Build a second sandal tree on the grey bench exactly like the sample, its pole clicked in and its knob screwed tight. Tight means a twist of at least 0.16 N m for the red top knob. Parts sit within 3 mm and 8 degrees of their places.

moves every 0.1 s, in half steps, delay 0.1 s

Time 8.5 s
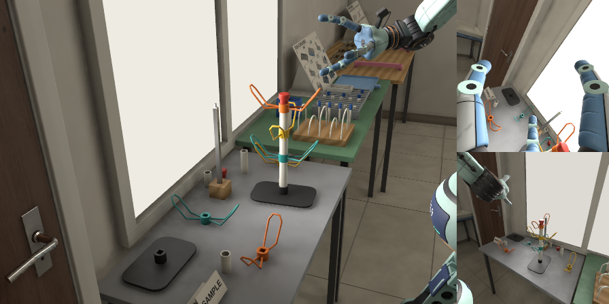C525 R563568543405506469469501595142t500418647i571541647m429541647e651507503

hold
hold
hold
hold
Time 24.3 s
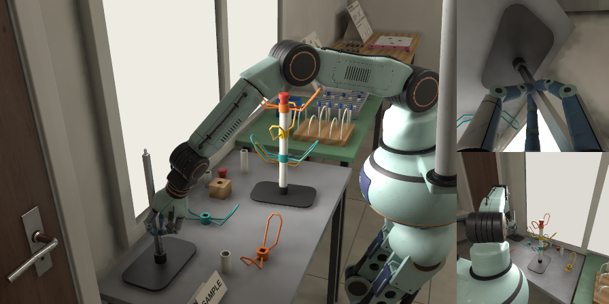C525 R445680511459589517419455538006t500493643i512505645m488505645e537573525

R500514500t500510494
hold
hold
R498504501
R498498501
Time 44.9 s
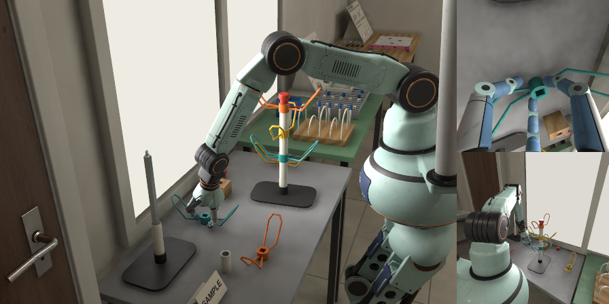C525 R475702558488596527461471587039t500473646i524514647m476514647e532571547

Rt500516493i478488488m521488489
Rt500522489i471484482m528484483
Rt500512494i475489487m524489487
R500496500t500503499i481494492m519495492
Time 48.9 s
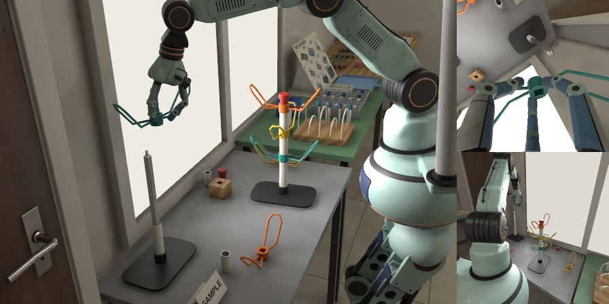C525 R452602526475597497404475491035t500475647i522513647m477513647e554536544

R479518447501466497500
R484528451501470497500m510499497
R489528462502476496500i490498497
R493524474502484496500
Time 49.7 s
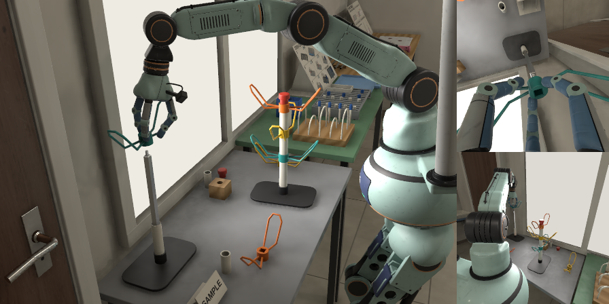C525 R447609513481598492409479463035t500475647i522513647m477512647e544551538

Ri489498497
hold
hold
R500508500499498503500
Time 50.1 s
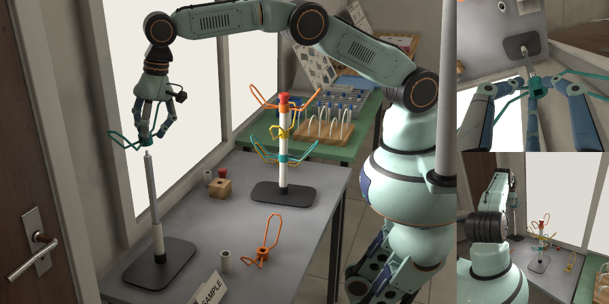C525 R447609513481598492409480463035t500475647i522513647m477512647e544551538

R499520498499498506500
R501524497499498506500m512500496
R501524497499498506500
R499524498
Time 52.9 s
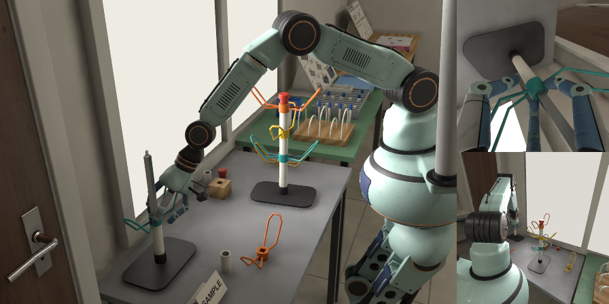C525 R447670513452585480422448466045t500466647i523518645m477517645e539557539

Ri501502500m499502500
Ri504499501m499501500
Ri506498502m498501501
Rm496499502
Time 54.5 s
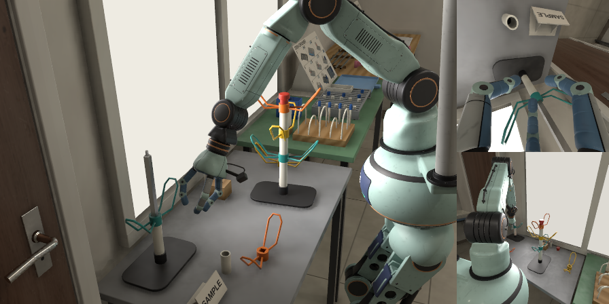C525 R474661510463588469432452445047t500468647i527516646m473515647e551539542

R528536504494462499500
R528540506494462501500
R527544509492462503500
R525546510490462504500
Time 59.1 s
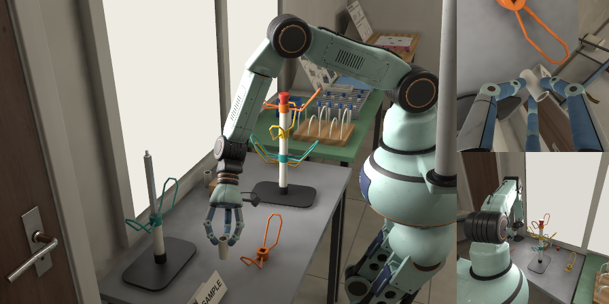C525 R489684505489577437487436424029t500479647i520512647m480511647e537559549

R473404510503520498500m505499499
R471400506503522498500i495499498m505499498
R471396506502524499500
R474398504502524499500m505499498
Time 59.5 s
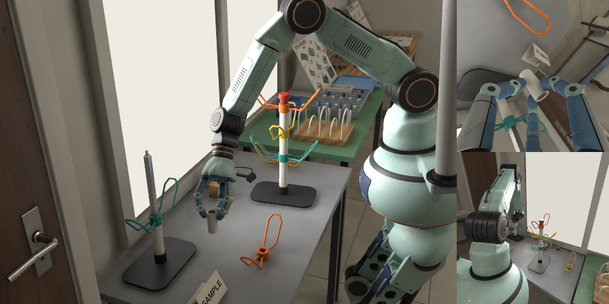C525 R483664507481578441474438426028t500479647i520511647m481511647e546544550

R473398502502524499500
R472396501500524500500
R472396501500526500500i495499498
R473400502500528500500m506499498
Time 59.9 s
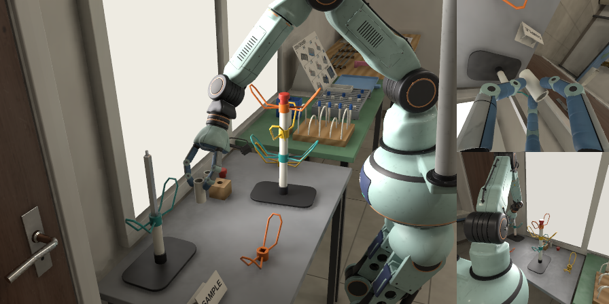C525 R476641508470579446461439431028t500479647i520511647m481511647e558532550

R469400503501528502500i494499498
R462402503501530502500
R453408503499532503500
R440422506499532503500
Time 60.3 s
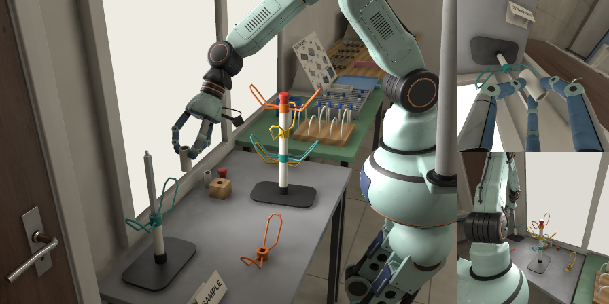C525 R469619509459579455447439441028t500479647i519510647m481511647e568523549

R425444509499532503500
R419472510499530503500m507499498
R430490508500524504500
R450500507500516504500i493500499
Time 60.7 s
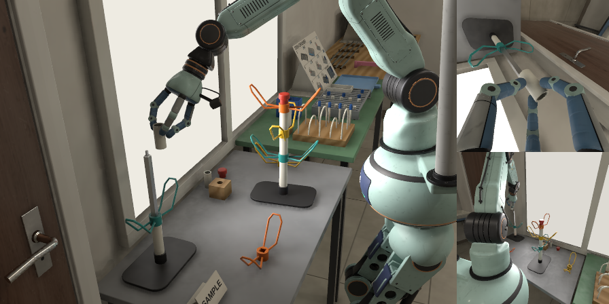C525 R454606511448578465436438454028t500479647i519510647m481511647e566525548

R476502503
R494502501
Ri493499498
Rm507499497
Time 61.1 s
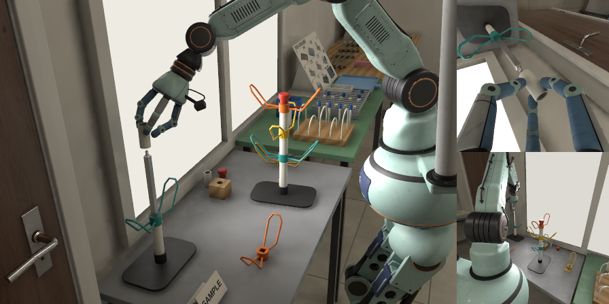C525 R447606512445577469434437459028t500479647i519511647m481511647e562528546

Ri492499497
hold
hold
R501510502499500498500
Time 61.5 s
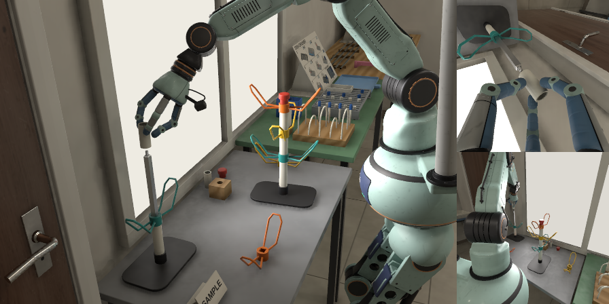C525 R447606512444577469434437459028t500479647i519511647m481511646e562528546

R502518503i492499497m508499498
R502524503499500498500
R501522502
R500524500
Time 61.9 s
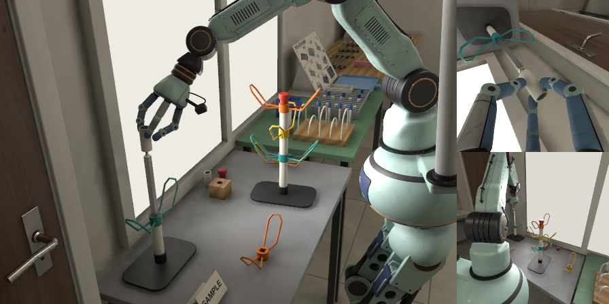C525 R447609513445578469434437459028t500479647i519511647m480511647e561529547

R500524500m509499497
R500528500
R500534500i492500497
R500552500
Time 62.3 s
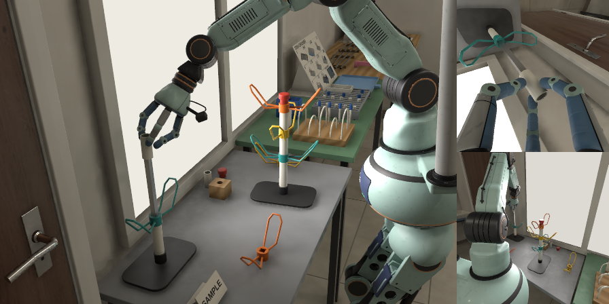C525 R447615513445578469434437459028t500479647i519511647m480511647e559530546

R500568500
R500578500
R500578500m510499497
R501578502m510499496
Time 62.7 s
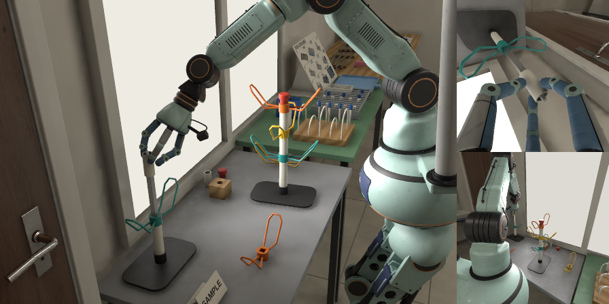C525 R447629513445578469434437459028t500479647i519511647m481511647e555535546

R500576500i492499496
R500578500m510498496
R502574499
R502558499i491498497
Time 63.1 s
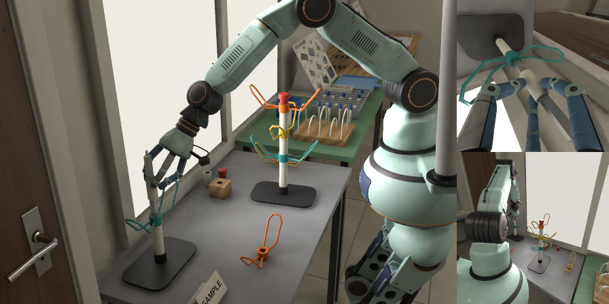C525 R447646513445578469434437459028t500479647i519511646m481511647e548543545

R501542502
R500528500
R502520499t500494500i497501498m504501497
Rt500490500i501504498m499503497
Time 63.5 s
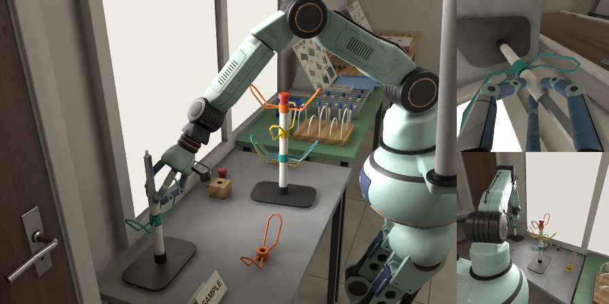C525 R447656513445578469434437459028t500479647i520512646m481512647e544548544

Ri503504499m497504498
R500500500i504503499m497503499
Ri504502500m496502500
Ri505501502m495501502
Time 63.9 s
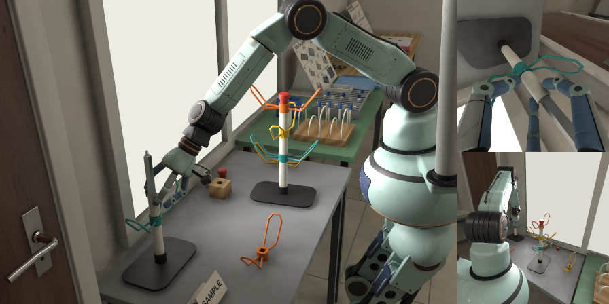C525 R447657513445578469434437459040t500469647i522515645m478515644e544549544

Ri504500502
Rm497500502
hold
hold
R522490512t500497500i502501500m498501500
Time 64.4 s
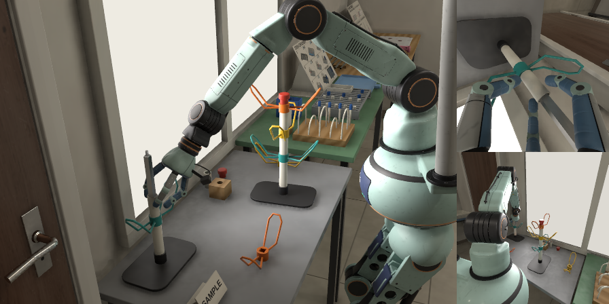C525 R447657513445578469434437459047t500469647i527516647m473516647e544549544

R544480525
R558466530
R566458530500498500500
R566448539500494500500
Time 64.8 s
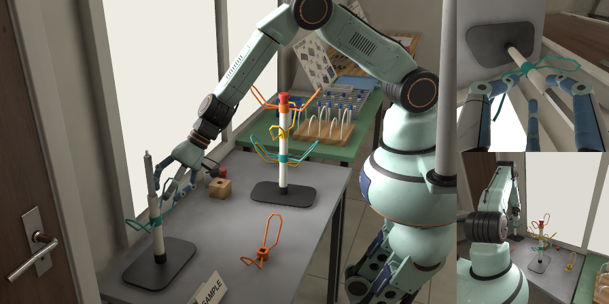C525 R455653517445577469434437460051t500466647i529517647m471517647e549542546

R561444554501490502500
R548454578503486501500
R533468595503484498500
R519484606501482494500
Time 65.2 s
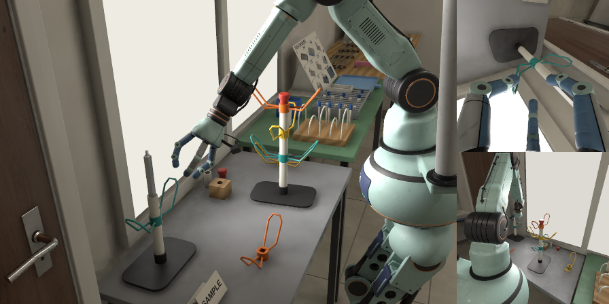C525 R468642529446577466438436455052t500466647i529517647m471517647e560529554

R509494610503484493500
R504504613505484492500
R502506609505484492500
R502510609505486490500
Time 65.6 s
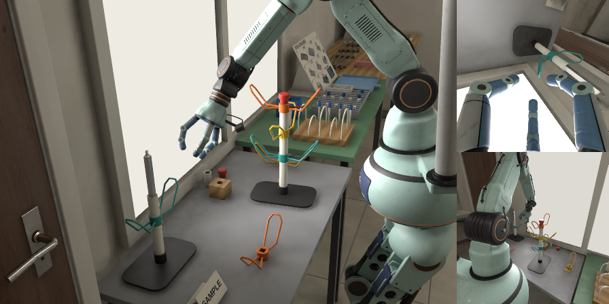C525 R471639552453579461442439446052t500466647i529517647m471517647e561529565

R503514608505488490500
R507516606506488491500
R510518607506488491500
R517520604506488491500
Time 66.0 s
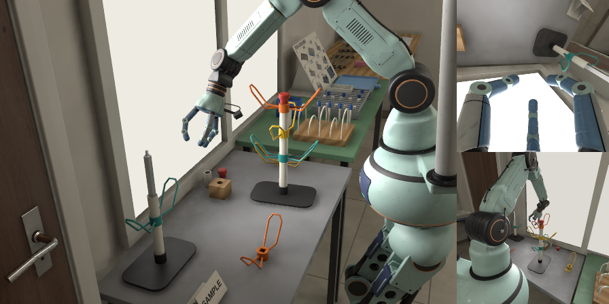C525 R472642575463584460444445438052t500466647i529517647m471517647e558535577

R525524602505488492500
R533526599506490494500
R540526595507492496500
R548526593507492496500
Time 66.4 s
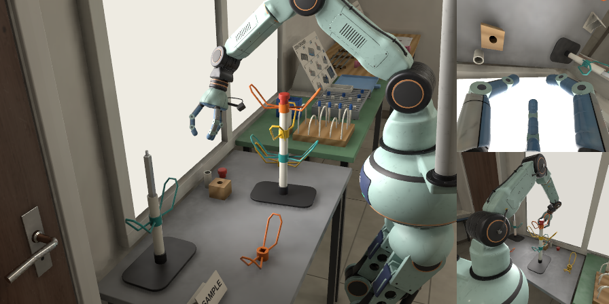C525 R477647598472587460447451431052t500466647i529517647m471517647e556541588

R552528588504492495500
R557530585504492495500
R562532582507492496500
R568532576507492496500
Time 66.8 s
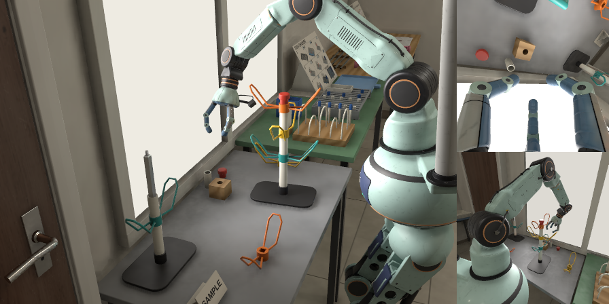C525 R489654618477589461450455426052t500466647i529517647m471517647e558546598

R572536571505492497500
R575538564505494497500
R577540560507494496500
R580542557507494496500
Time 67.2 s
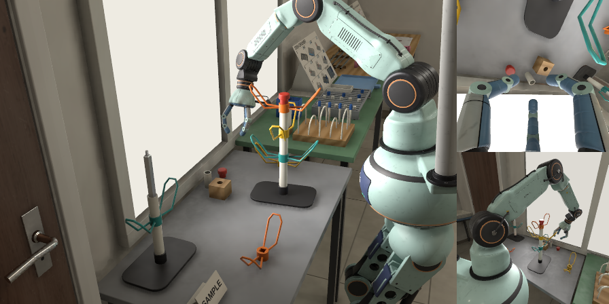C525 R505661634481591463453459422052t500466647i529517647m471517647e563549607

R582546553506494499500
R583548550506494499500
R583550550507494496500
R580550549507494496500
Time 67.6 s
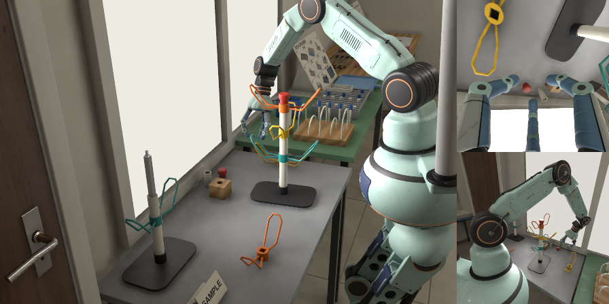C525 R523671646483593466456463418052t500466647i529517647m471517647e568552616

R581554547508494497500
R576556547508494497500
R571556546508494497500
R554546537506496499500
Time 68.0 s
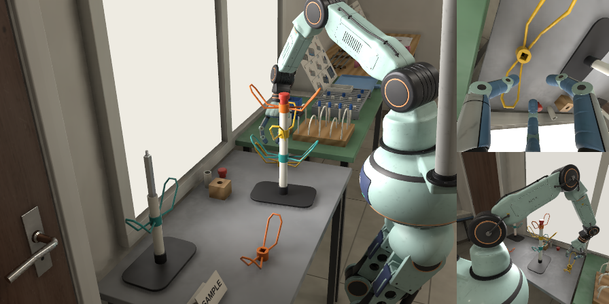C525 R540683656487595470460467415052t500466647i529517647m471517647e574558624

R538534528504498500500
R521518515
R508506505502500499500
hold
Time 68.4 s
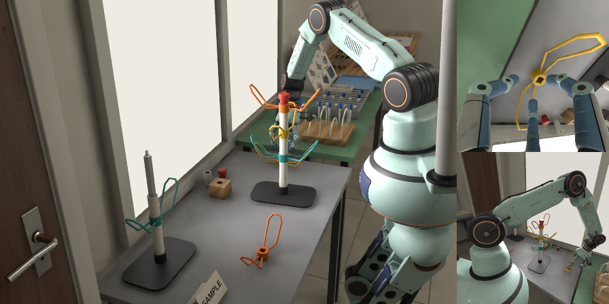C525 R549691663487595473461470413052t500466647i529517647m471517647e578563629

hold
hold
R495516491500498500500
R492534484
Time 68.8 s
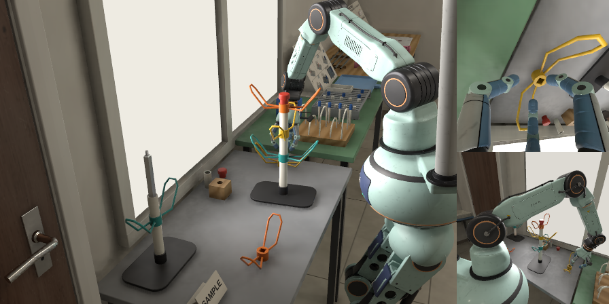C525 R549691663488596473461470413052t500466647i529517647m471517647e578563629

R491540482
R492536484500498500500
R494532487
R496528490
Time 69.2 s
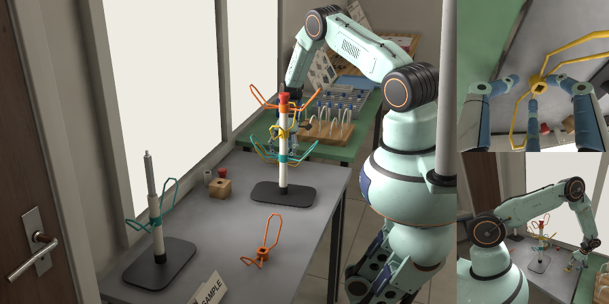C525 R548699659488595473463470412052t500466647i529517647m471517647e575568630

R497518495
hold
hold
Rt500505500i496497500m505497500
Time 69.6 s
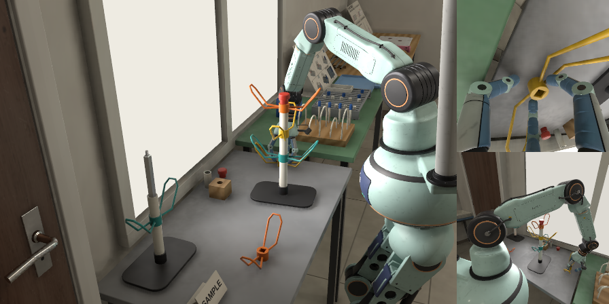C525 R547702658488596473463471412051t500466647i529517647m471517647e574570630

hold
Rt500505500i496497500m505497500
Rt500505500i495497500m505497500
Rt500504499i496498499m505497499
